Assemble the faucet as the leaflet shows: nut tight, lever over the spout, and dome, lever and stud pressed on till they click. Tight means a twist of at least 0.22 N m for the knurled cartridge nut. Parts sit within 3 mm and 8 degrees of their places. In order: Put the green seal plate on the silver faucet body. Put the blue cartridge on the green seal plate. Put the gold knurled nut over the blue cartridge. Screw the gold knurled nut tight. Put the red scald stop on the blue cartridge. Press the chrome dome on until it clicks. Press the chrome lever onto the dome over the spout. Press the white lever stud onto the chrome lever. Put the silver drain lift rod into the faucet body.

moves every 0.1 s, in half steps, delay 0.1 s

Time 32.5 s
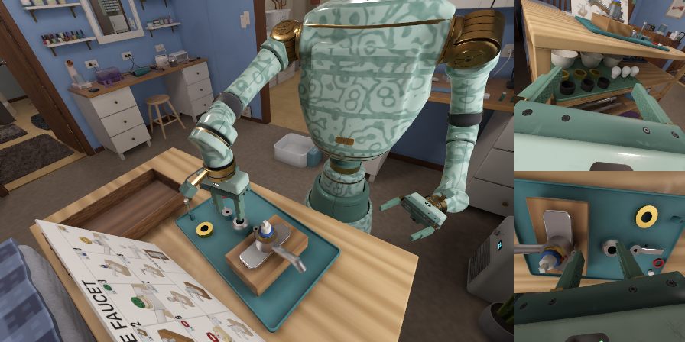C538 R473608350500600500416500554054e472566420 L594647367406507467467495594110e670595434

R439546532500568500505e487522535
R439546532498568501500
R437546530498568501504
R441544528500564500500
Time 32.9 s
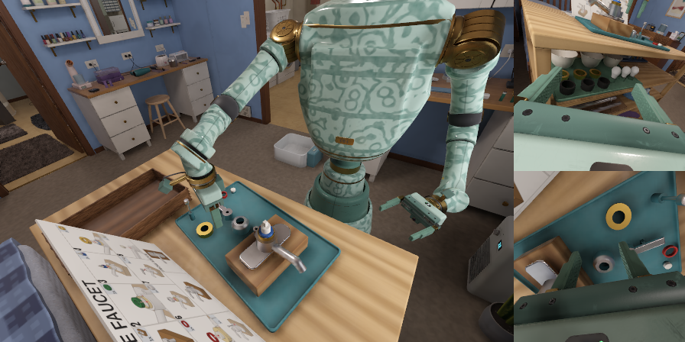C538 R459619357500600500455500590063e468570428 L594647367406507467467495594110e670595434

R451542525500554500500
R468538517500536500500
R483530508500518500500
R495516504
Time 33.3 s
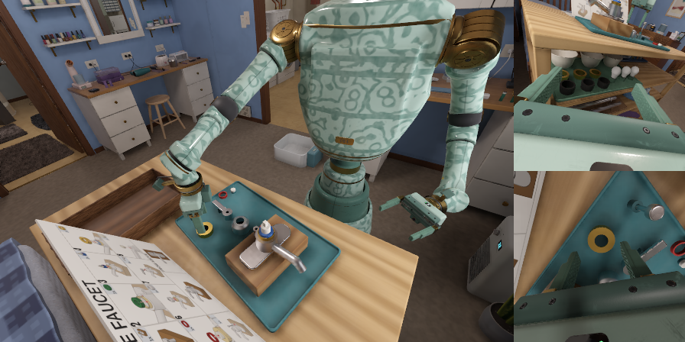C538 R449628362501600500489500599063e467572432 L594647367406507467467495594110e670595434

hold
R500498500
hold
R500504500
R501522502
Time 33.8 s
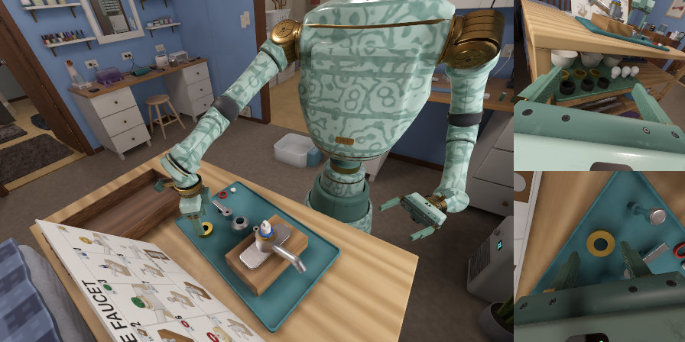C538 R449629362500600500490500600063e468573432 L594647367406507467467495594110e670595434

R500536503
R500538503500500503500
R501530502
R501514502
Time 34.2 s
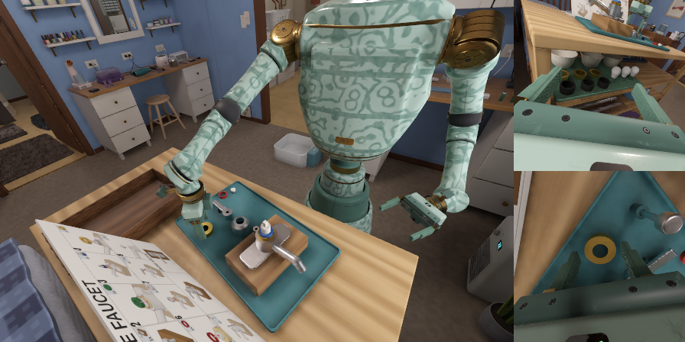C538 R449636362500600500490500600063e469575431 L594647367406507467467495594110e670595434

hold
hold
R500500500500502500482
hold
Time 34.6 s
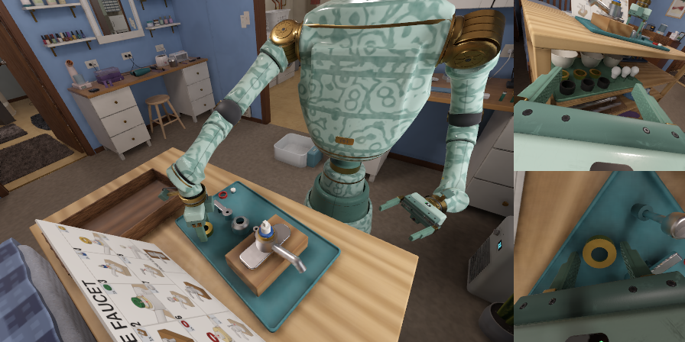C538 R449638363499600500490500600063e470575432 L594647367406507467467495594110e670595434

hold
hold
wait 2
R504478499500496500500
R512456496500490500500
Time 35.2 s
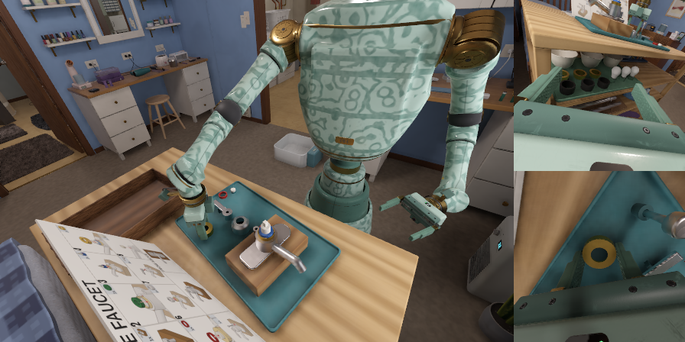C538 R449637362499600500490500600049e470575431 L594647367406507467467495594110e670595434

R529444485500474500500
R550442477500458500500
R561442471502450499500
R564442469502448499500
